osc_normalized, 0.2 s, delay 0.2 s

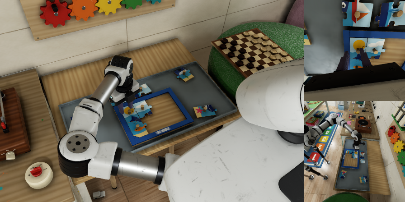R 711 19 785, -1 -1 -100, 12 -99 0, 32. Base. Camera 94 321 1635, 53 -37 -76, -55 -83 2

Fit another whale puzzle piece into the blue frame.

[0.114, 0.279, -0.007, -0.009, 0.002, -0.411, 0.41, 0.000, 0.000, 0.000]
